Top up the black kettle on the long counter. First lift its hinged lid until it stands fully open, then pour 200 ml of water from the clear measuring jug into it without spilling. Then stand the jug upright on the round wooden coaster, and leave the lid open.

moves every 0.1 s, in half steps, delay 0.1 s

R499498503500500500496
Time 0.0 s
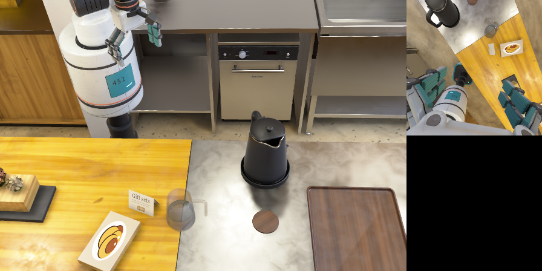C547 R438693516500600500424500435120e382603620

R511502501500502500500
R532510500500504500489
R558520498500508500500
R579526497500510500491
R589528496500510500500
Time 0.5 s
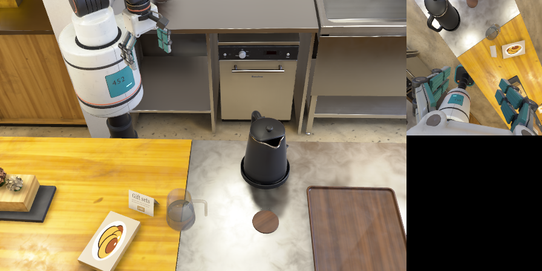C547 R448697515500600500421500439107e385604615

R592530497499512498491
R592530497499512498500
R592530497499512498492
R594532497499512498500
R593532495499512498491
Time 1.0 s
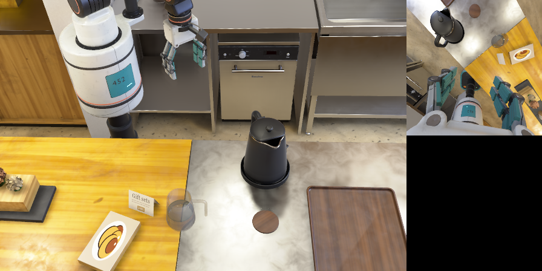C547 R475707514499600500415499448086e398608603

R591530495501512497500
R591530495501512497492
R591530495499512498500
R591530495499510498492
R591530495499510498500
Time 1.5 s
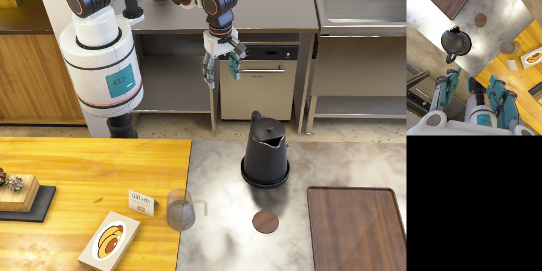C547 R502716512499600500409500458068e415616592

R591530495499512498493
R587528495499512498500
R579526497499510498496
R566522497499508498500
R556518496499508498500
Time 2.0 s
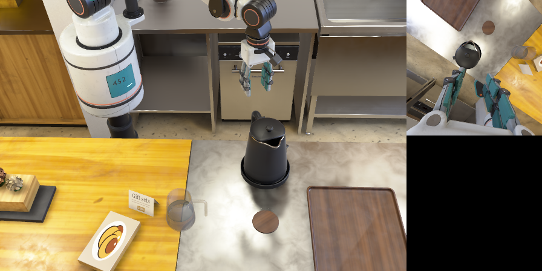C547 R527725511499600500405499468053e433630584

R541514497499506498500
R531508498499504498500
R516504499
R504500501500502500497
R496496501
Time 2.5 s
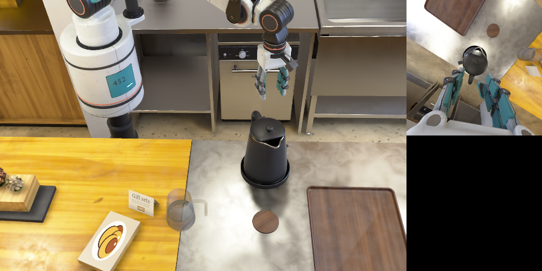C547 R537729510500600500404500472053e441638581

hold
hold
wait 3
R494494500
hold
R494494500
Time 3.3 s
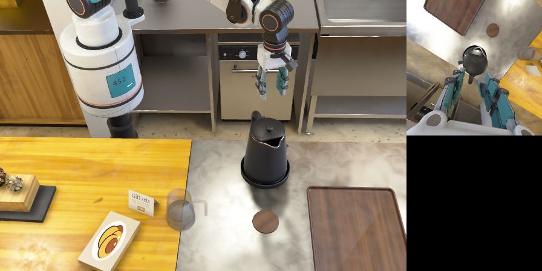C547 R537729510500600500404499473050e441638581

hold
hold
hold
R496504499e506516494
R496516499e506528494
R496530501e506542494
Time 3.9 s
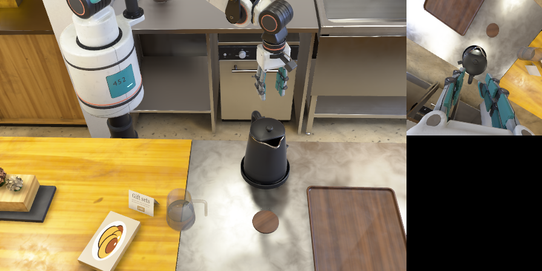C547 R536730510500600500404499473050e441639581

R496542501e506550494
R498546501e506552494
R497538499e506548494
R496534501e504546494
R494534502e504548494
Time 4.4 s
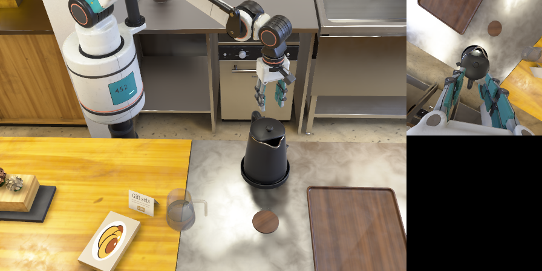C547 R536742510500600500404499473050e441649581

R496538501e504550494
R497534499e506548494
R497532499e504546494
R496526501e503544497
R496512501e503534497
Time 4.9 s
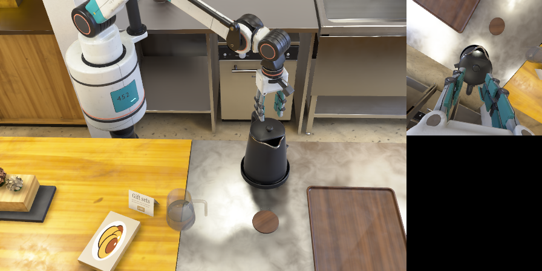C547 R536752510500600500404499473050e441660581

hold
hold
hold
hold
R496512499
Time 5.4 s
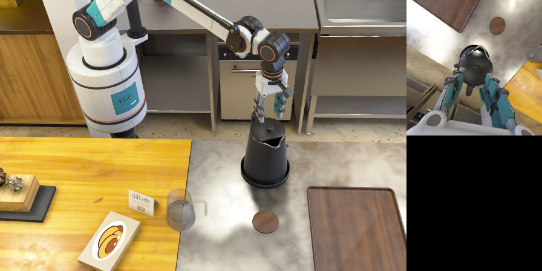C547 R536753510500600500404499473050e441663581

R496528499
R496538499501500497500
R496542501
R494534502
R496522501
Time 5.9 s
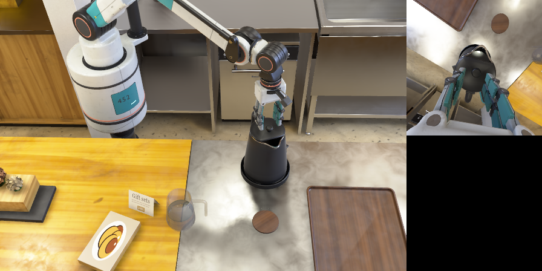C547 R536763510501600500404501473050e442665579

R496508501
hold
R496496499500500500466
hold
hold
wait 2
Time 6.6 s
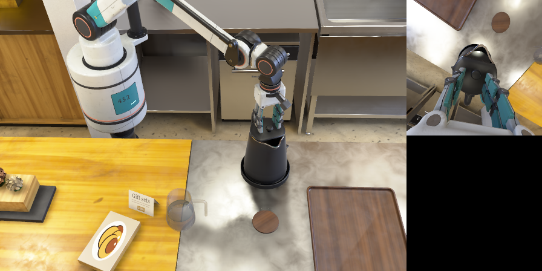C547 R536765510500600500404500473050e442666579

hold
hold
hold
R497496503
R496486508495500497500
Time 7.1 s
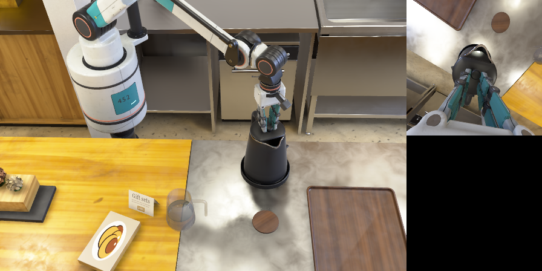C547 R536765510500600500404500473023e442666579

R494472515491500497492
R489460525486500496500
R488458533484500495500
R487460542481500494500
R484466547482500495500
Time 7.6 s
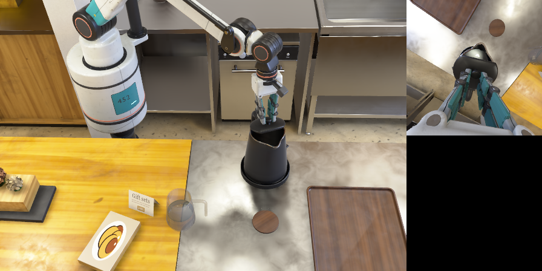C547 R534758515503599489404500473023e437657586

R483476550484500495500
R483486550484500495500
R483494545486500496500
R485498539489500497500
R490502528491500497500
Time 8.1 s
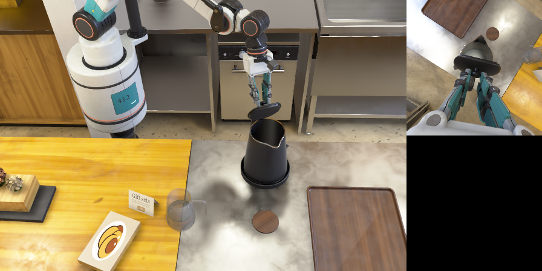C547 R531753528508596472404501473023e429646599

R492502520495500497500
R493500511
R497500503500500500527
hold
hold
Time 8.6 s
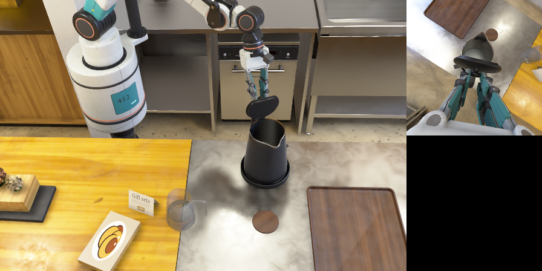C547 R530753532510594466404501473023e427643602

R496498501
hold
hold
hold
hold
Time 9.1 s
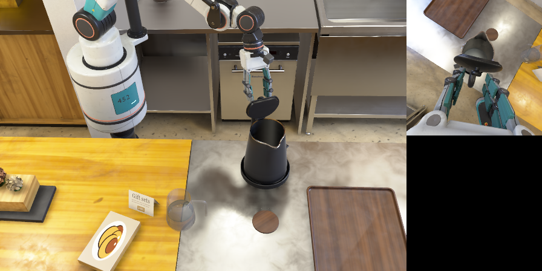C547 R530753532510594467404500473050e427643602

R493474511500500500506
R485454520500498500514
R457452516499490496500
R430458504496480493510
R407472493496474493500
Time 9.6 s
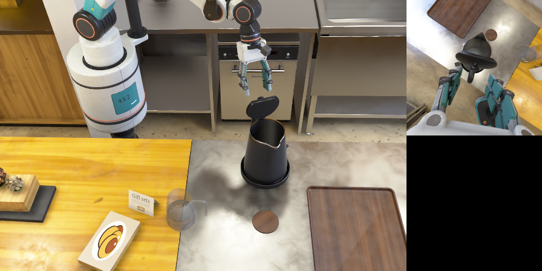C547 R526746535512594467405501470064e420639606

R400484482496470493505
R400492476495468491500
R403498473495468491506
R403504467495468491500
R407508461493466492505
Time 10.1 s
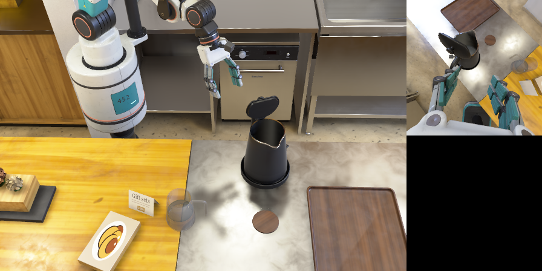C547 R499742530529590468418506443080e397630613

R412512455493466492500
R417518453495468491506
R424526447493468492500
R428532441493466492505
R433536436493466492500
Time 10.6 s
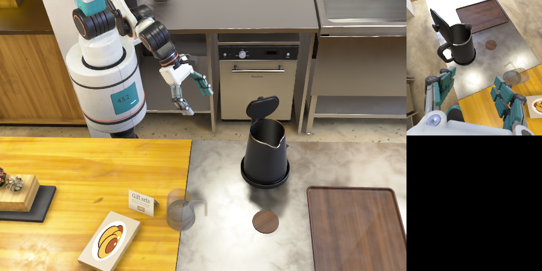C547 R476748517547585476441509420091e389630611

R436540433493466492506
R443546430494468494500
R452550430494470494505
R457552428496470493500
R461554426496470493504
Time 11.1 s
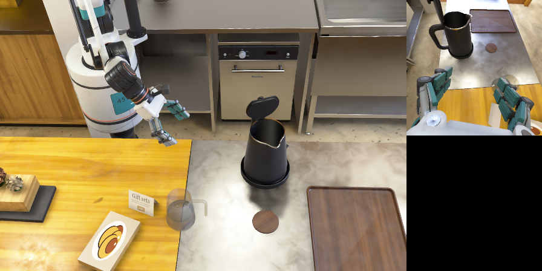C547 R460760498560579488471508405105e392636588

R465556425494472494500
R471558423494474494504
R478558425496474495500
R480560427496476495504
R483556430496478495500
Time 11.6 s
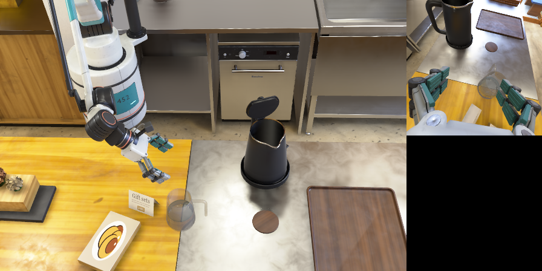C547 R451777476567574503499505400113e392655559

R486550437496480495503
R491542448496484495500
R492536456497486497500
R494526468497490499500
R495516478497494499500
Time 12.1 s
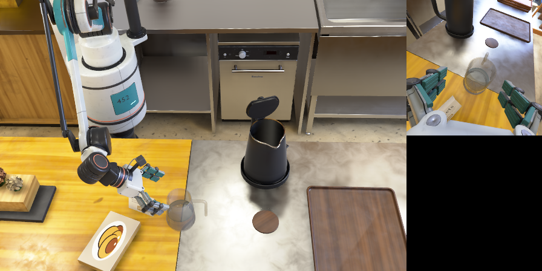C547 R447792459569571514518502402120e390675540

R499506492
hold
R501496504
hold
hold
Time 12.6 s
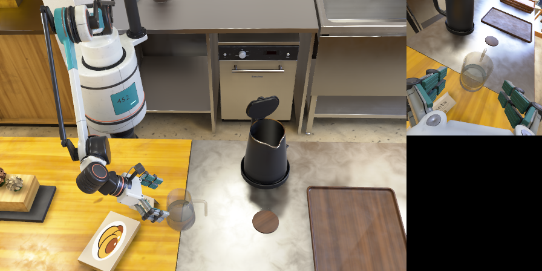C547 R447794456569571515521501402120e390680538

hold
R501498504
R504498505
hold
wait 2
R512508504
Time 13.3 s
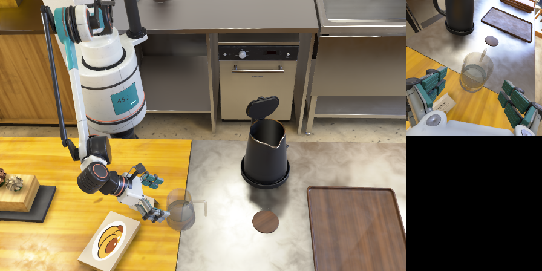C547 R447794456569571515520501402120e390680538

R525522506
R537534509
R542540512498498501500
R542540512
R539536510
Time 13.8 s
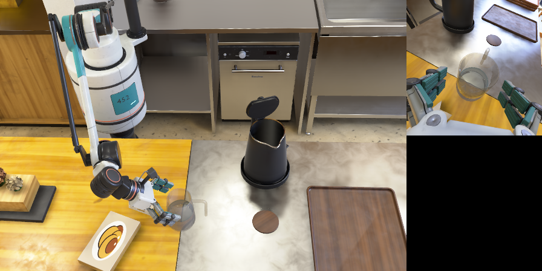C547 R456803457569571515521500402120e395685536

R530528507
R519518506
R508506504
R503498503
R501496504500500500460
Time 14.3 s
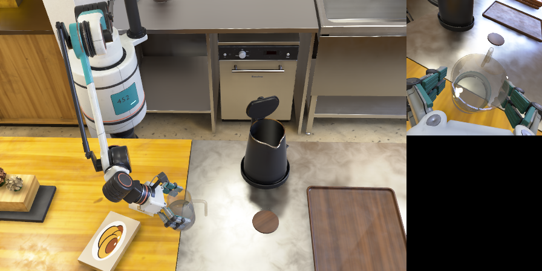C547 R462810458569571515521500402120e399690534

R499496504500500500460
R499498503500500500460
R501498502500500500467
hold
hold
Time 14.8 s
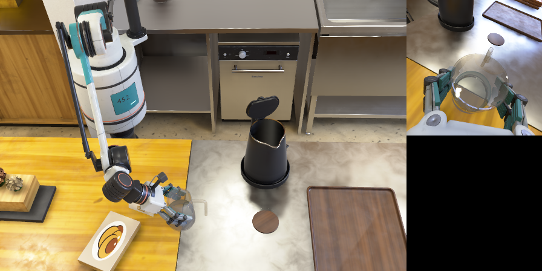C547 R462810458569571515521500402093e399690534

hold
hold
R501476502
R503454503498500501500
R516434505496496499500
